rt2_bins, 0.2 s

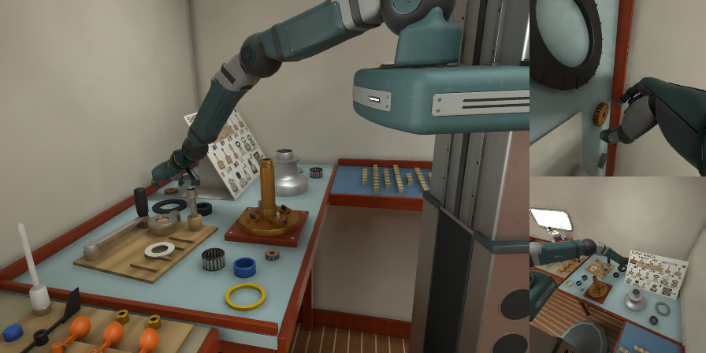R 647 -509 33, 7 -74 -67, 100 9 0, 38, tips 15 10 124, 15 83 126, 7 43 74. Base. Camera 323 646 408, 0 -95 -30, -100 1 -4

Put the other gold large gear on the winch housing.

0 126 128 118 126 127 127 154 128 128 128 128 128 128 128 128 128 128 128 128
